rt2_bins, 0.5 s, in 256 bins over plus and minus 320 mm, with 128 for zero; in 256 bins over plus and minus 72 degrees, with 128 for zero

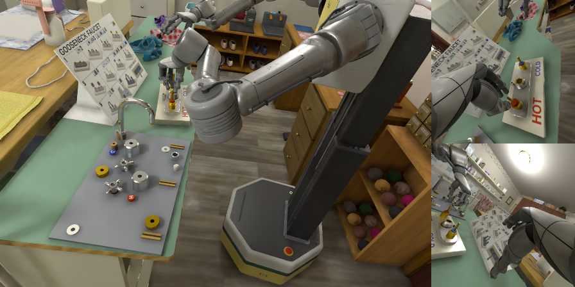R 698 -209 1032, 27 55 -79, 35 70 62, 104, tips 9 -10 133, 25 112 135, 6 113 135, -11 113 131. L 580 115 975, 0 0 -100, -83 55 0, 16, tips 16 -34 134, 26 -67 135, 6 -67 135, -10 -44 71. Base. Camera 266 935 1479, 11 -75 -66, -96 -25 12

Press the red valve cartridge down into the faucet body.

0 128 128 128 128 128 128 0 128 128 128 128 128 128 128 128 128 128 128 128 128 128 114 128 128 128 240 128 126 128 128 130 128 128 129 128 128 128 128 128 128 128
